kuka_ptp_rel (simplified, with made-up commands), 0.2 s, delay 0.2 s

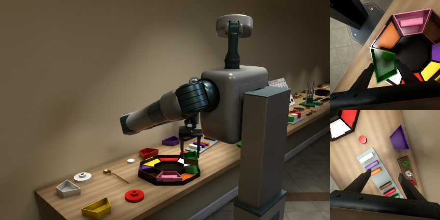R joints 55 54 -49 98 -109 103 -25, 597 -417 176, 0 0 -100, 86 -51 0, 94. L joints 65 3 -94 116 65 -96 68, 357 -95 91, 0 0 -100, 71 71 0, 76. Torso joints 858. Base. Camera -639 1086 764, 69 -68 -26, -71 -71 -1

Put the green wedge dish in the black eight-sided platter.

L: PTP_REL {A1 0.02, A2 -0.06, A3 0.02, A4 -0.05, A5 0.04, A6 -0.03, A7 0.01}
L: GRIP(72.0)
